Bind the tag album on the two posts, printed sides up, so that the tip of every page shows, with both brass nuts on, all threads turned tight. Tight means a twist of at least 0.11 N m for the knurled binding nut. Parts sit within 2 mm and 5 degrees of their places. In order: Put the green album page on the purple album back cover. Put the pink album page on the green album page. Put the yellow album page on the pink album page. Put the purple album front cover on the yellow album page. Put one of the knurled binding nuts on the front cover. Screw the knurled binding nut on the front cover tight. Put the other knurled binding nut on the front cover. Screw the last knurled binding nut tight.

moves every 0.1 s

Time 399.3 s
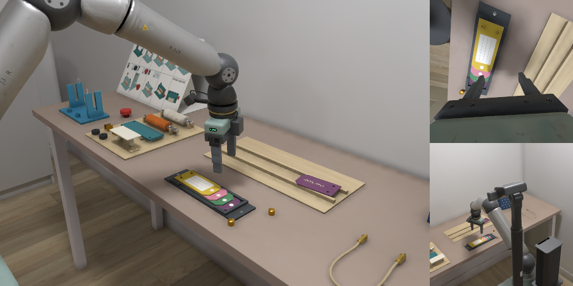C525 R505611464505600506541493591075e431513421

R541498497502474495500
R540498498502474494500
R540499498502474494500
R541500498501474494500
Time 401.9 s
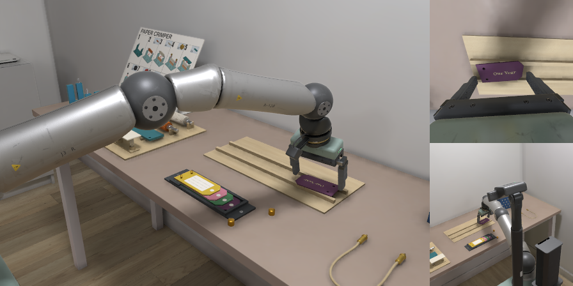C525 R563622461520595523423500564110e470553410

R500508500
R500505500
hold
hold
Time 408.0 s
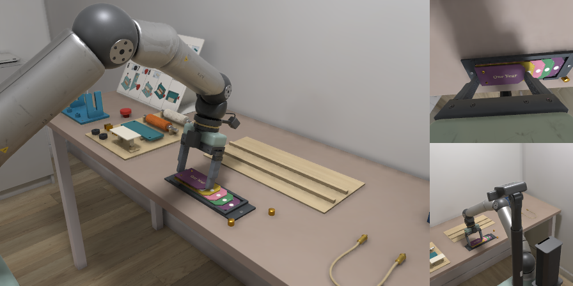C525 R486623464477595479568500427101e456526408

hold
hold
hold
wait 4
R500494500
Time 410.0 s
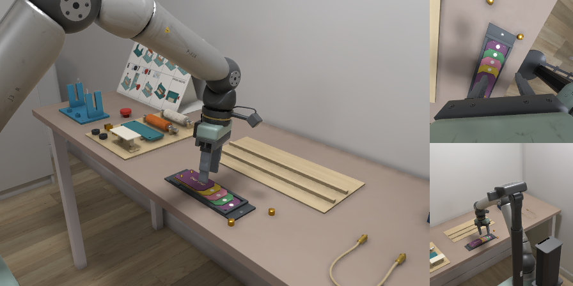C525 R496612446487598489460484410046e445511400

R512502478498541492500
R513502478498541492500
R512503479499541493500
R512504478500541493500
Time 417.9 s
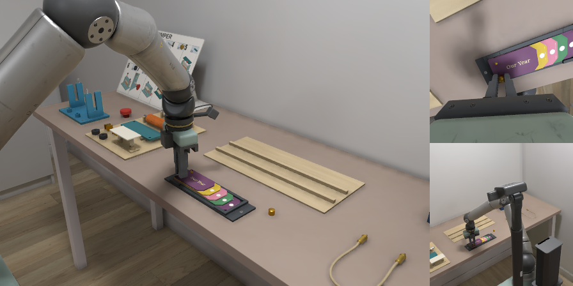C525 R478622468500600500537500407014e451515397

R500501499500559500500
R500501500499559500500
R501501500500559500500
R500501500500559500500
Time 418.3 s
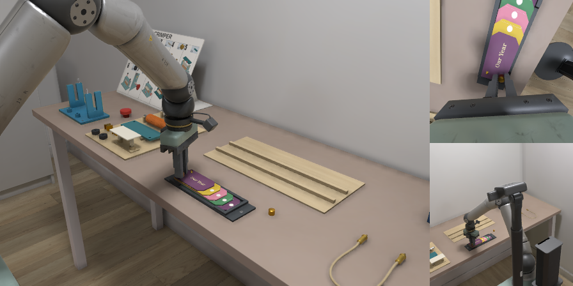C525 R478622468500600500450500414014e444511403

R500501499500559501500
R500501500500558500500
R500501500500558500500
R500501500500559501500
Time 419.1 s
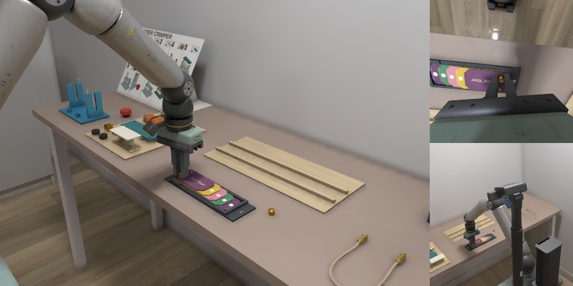C525 R478622468500600500427500568014e431508414

R500501500500558501500
R500501500500558500500
R500501500500559500500
R500501500500559500500
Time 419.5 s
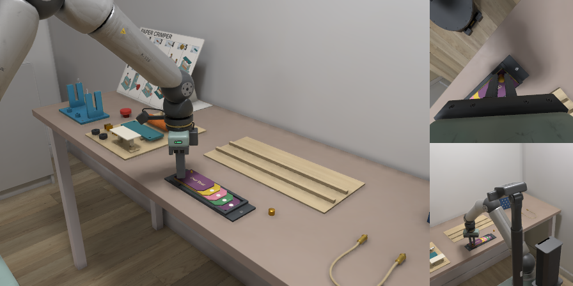C525 R478622468500600500508500600014e425508419

R500501500500559500500
R500501500500559500500
R500501500500559500500
R500501500500558500500
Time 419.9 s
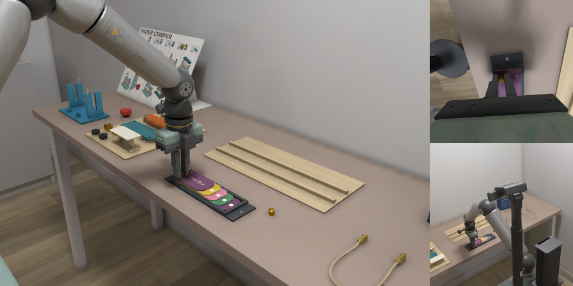C525 R478622468500600500576500565014e419510425

R500501500500558500500
R500501500500559500500
R501501500500559500500
R501501500500558500500
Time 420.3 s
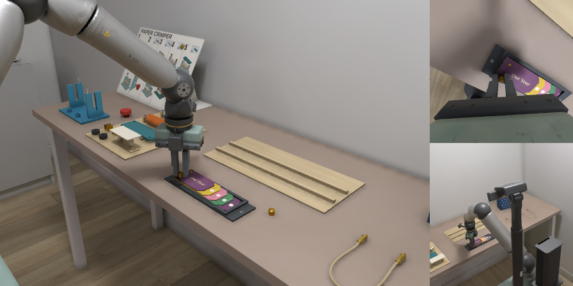C525 R478622468500600500598500481014e414512431

R501501500500554500500
R500501500500534500500
R500501500500512500500
hold
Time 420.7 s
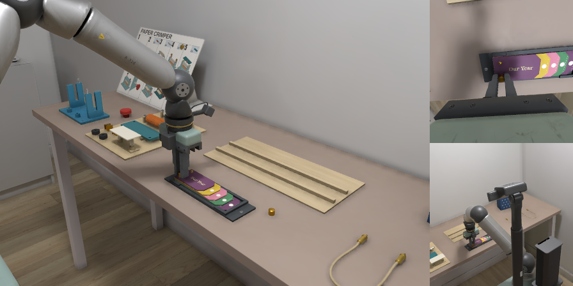C525 R478622468500600500567500426014e410514435

hold
R500501499500499500510
R500501499500499500509
R500501500500500500500
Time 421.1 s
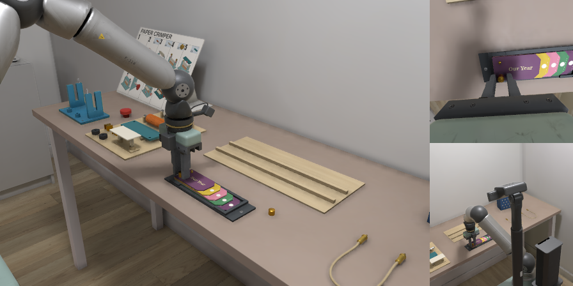C525 R478623468500600500568500426023e410514435

hold
R500500500500496500500
R500499500500475500500
R500500500500453500500
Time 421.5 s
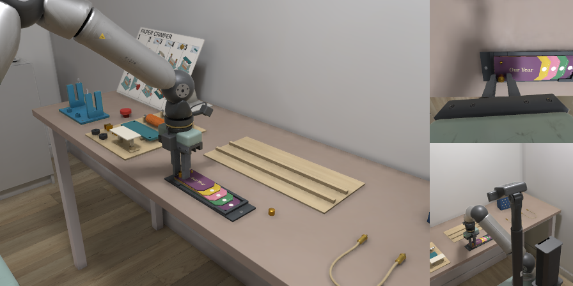C525 R478623468500600500578500438023e411514434

R501500500500443500500
R500500500500441500500
R500499500500441500500
R500499500500442500500
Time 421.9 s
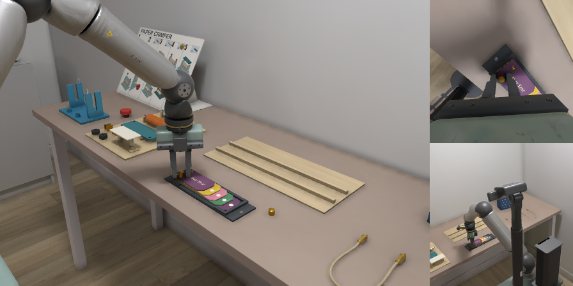C525 R478623468500600500599500511023e417511428

R500500500500442501500
R500500500500441501500
R500500500500441500500
R500500500500441500500
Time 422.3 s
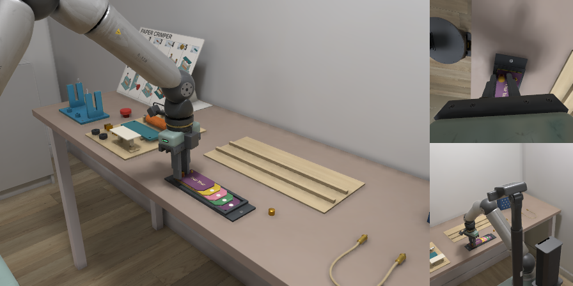C525 R478623468500600500554500584023e423509422

R500500500500441500500
R500500500500442500500
R499500500500442501500
R500500500500441501500e517500485
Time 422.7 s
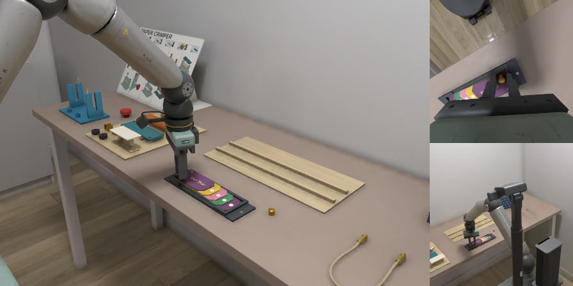C525 R478623468500600500468500595023e429508416

R501500500500441500500
R500500500500442500500
R499500500500442500500
R500500499500441500500
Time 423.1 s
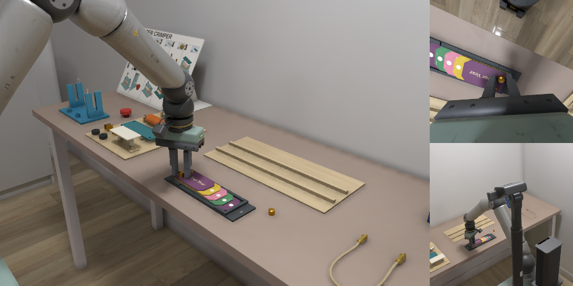C525 R478622468500600500403500523023e435509411

R500500500500441500500
R500501500500442501500
R500501500500442501500
R500500500500441500500
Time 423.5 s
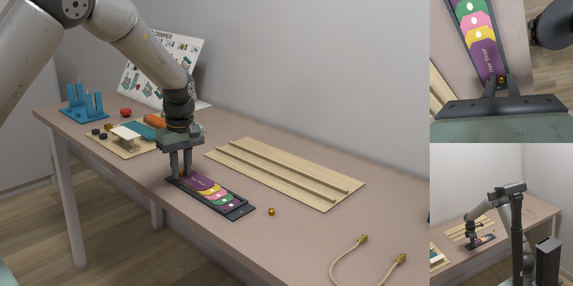C525 R478623468500600500415499448023e442511405

R500500500501441500500
R500500500501441500500
R500500500500442500500
R500500500500442500500
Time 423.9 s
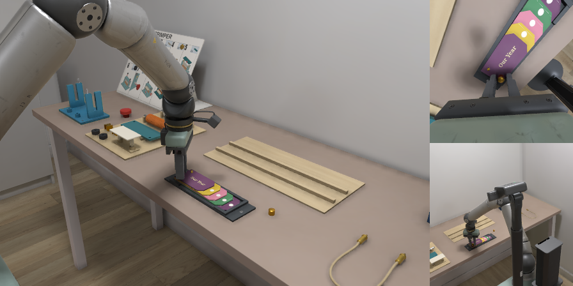C525 R478623468500600500499500400023e448513400

R501500500500446500500
R500500500500453500500
R499500500500468500500
R500500499500483500477
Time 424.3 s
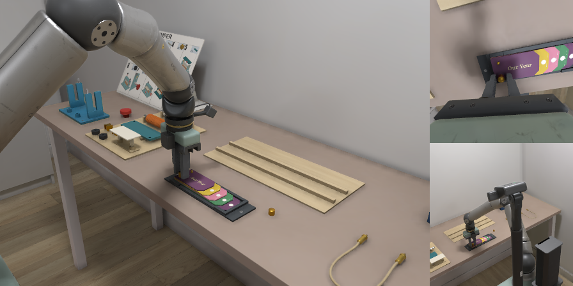C525 R478622468500600500563500422023e453516395

R500500500500493500500
hold
hold
R500500500500504500500
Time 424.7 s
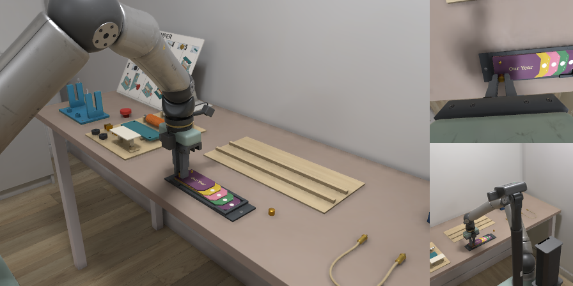C525 R478622468500600500568500426014e454517395

R500500500500525500500
R500500500500547500500
R500501500500557500500
R500501499500559500500
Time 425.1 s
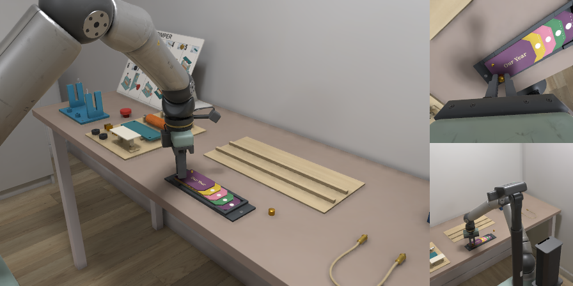C525 R478623468500600500515500401014e449514399

R500500499500559500500
R501500499500559500500
R501501500500558500500
R501501500500558500500
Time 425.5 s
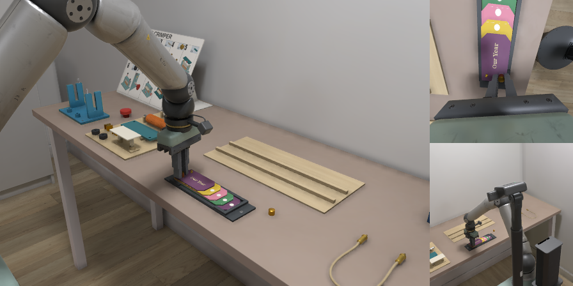C525 R478623468500600500432500427014e442511404

R501501499499559500500
R500501499499559500500
R500501499499559500500
R500501499499559500500
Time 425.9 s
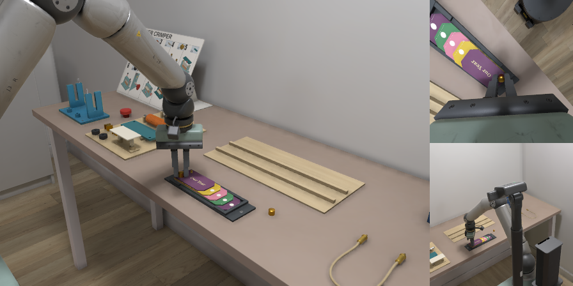C525 R478623468500600500400500508014e436509410

R500501499499559500500
R500501499499558500500
R500501500500558500500
R500501500500559501500
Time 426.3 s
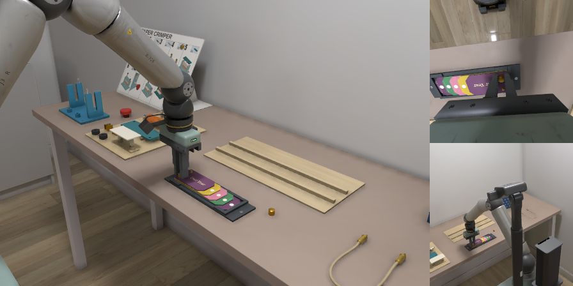C525 R478623468500600500444500583014e430508415

R500501500500559501500
R500501500500558500500
R500501500500558500500
R500501500500559500500
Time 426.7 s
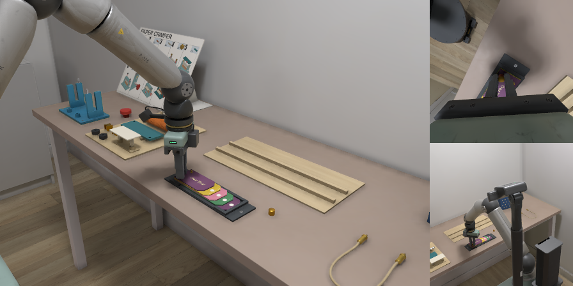C525 R478623468500600500530500595014e424509421

R500501500500559500500e490503510
R500501500500558500500
R500501500500558500500
R500501500500559500500
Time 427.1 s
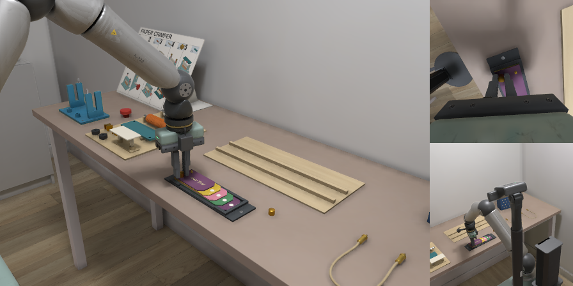C525 R478623468500600500588500547014e419510426

R500501500500559500500
R500501500500559500500
R500501500500559500500
R500501500500554500500
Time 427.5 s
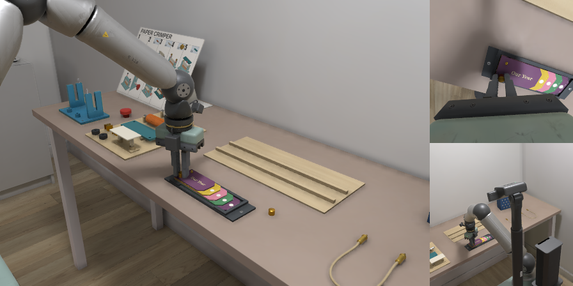C525 R478623468500600500586500449014e412513432

R500501500500533500500
R500501500500512500500
hold
hold
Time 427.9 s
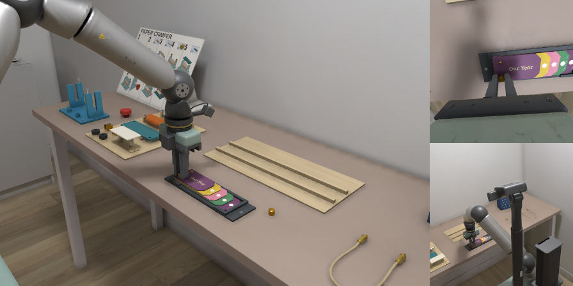C525 R478623468500600500567500426014e410514434

R500501500500499500510
R500501500500499500509
hold
hold
hold
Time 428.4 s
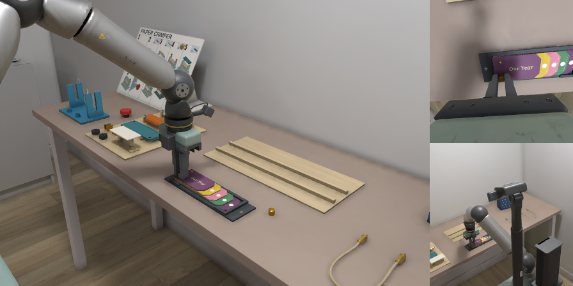C525 R478623468500600500567500426016e410514434

hold
R500500500500496500500
R500500500500475500500
R501500500500453500500
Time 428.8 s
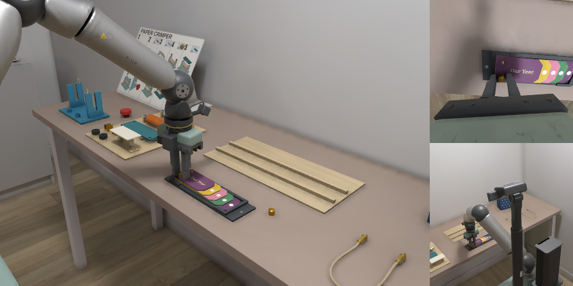C525 R478623468500600500578500438023e412513433

R501500500500443500500
R500499500500441500500
R500499500500441501500
R500500500500442501500
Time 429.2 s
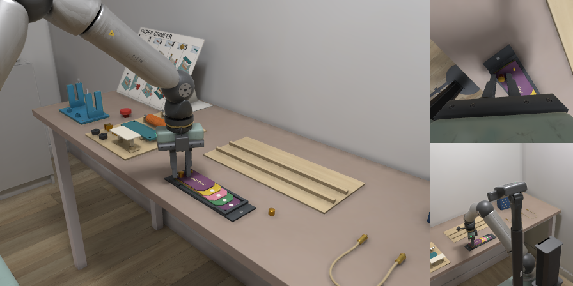C525 R478623468500600500595500532023e418511427

R500501500500441500500
R499500500501441500500
R500499500501442500500
R500500500500442500500
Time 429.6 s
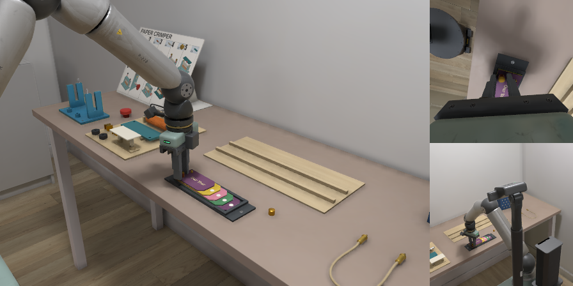C525 R478623468500600500545500590023e423509421

R500500500499441500500
R500500500500441500500
R500500500500441501500
R500500500500441500500
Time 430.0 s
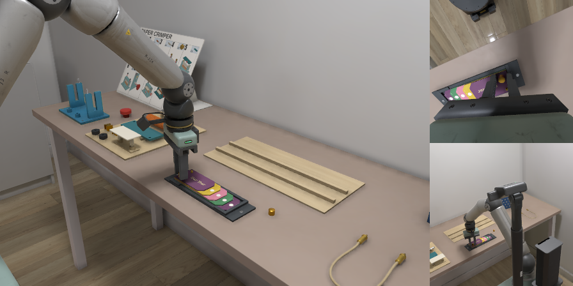C525 R478623468500600500447500585023e429509416

R500500500500442500500
R500500500500442500500
R500500500500441500500
R500500500500441500500
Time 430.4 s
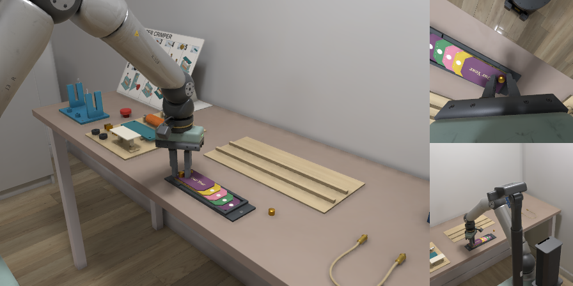C525 R478623468500600500401500512023e435509411

R500500500500442500500
R500500500500442500500
R500500499500441500500
R500500500500441500500
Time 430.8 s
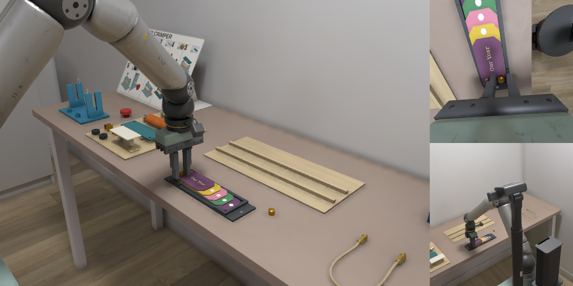C525 R478623468500600500429500430023e441510405

R500500500500441500500
R500501500500442500500
R500500500500442500500
R500500500500442500500
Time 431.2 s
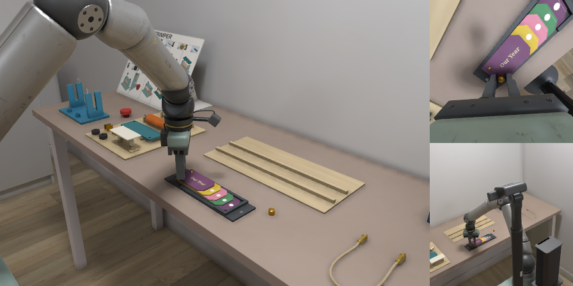C525 R478623468500600500510500401023e447513400

R500500500500446500500
R500500500500452500500e516510487
R500500500500467500500
R501501500500483501477
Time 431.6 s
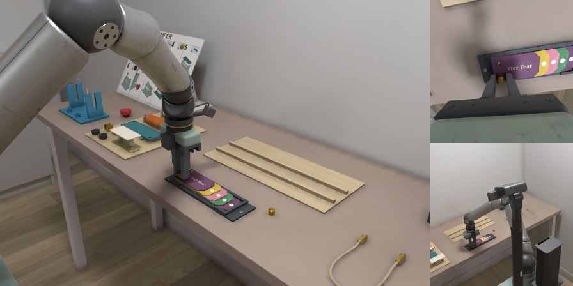C525 R478623468500600500565500424023e454517395

hold
R500500500500499500500
hold
R500500499500504500500
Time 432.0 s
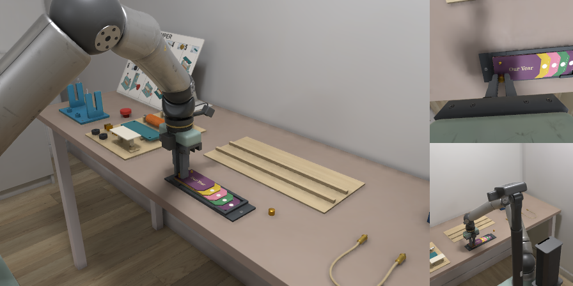C525 R478623468500600500567500426014e454517395

R500500499500525500500
R500500500500547500500
R500500500500557500500
R501500500500559500500
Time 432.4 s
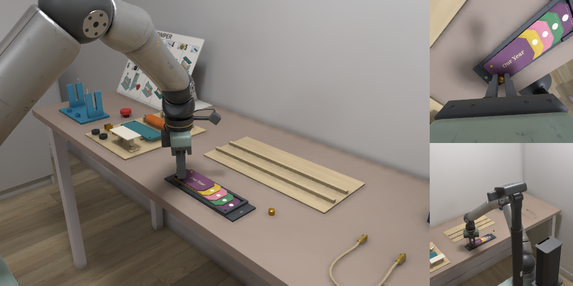C525 R478623468500600500515500401014e450514398

R500500500500559500500
R500500500500559500500
R500500500499559500500
R501500500499558500500
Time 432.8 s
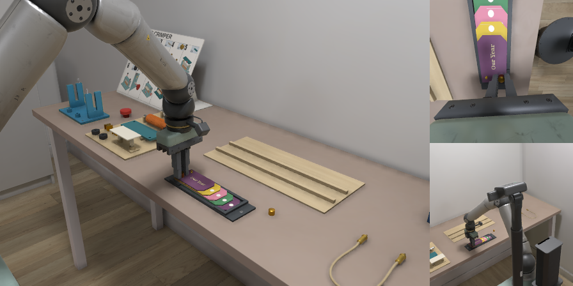C525 R478623468499600500424500435014e443511404

R500500500500558500500
R500501499500559500500
R500501499499559500500
R500500500499559500500
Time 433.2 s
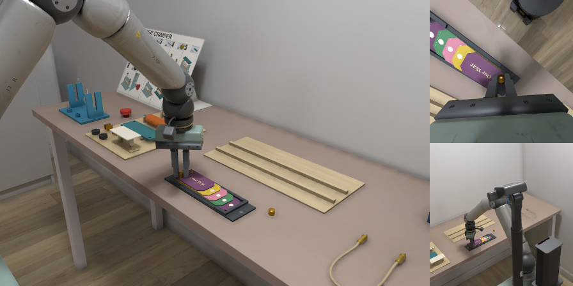C525 R478623468500600500402500519014e436509410

R500500500500559500500
R500501500500558500500
R500501500500558500500
R500500500500559501500
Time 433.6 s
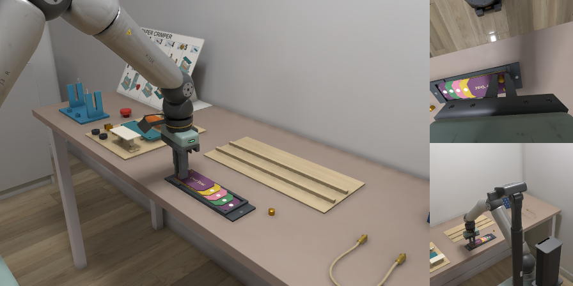C525 R478623468500600500444500583014e430508415

R500500500500559501500
R500501500500558500500
R500501500500558500500
R500501500500559501500
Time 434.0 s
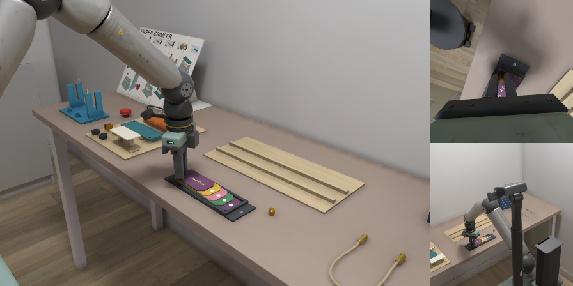C525 R478623468500600500530500595014e424509421

R500501500500559500500
R500501499500559500500
R500501499500559500500
R500501500500558500500
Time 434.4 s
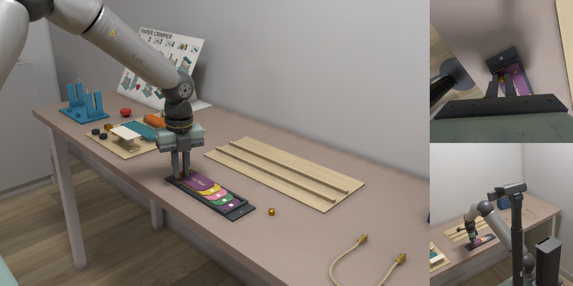C525 R478623468500600500597500525014e418510426

R500501500500558500500
R500501500500558500500
R500501500500559500500
R500501500500555500500
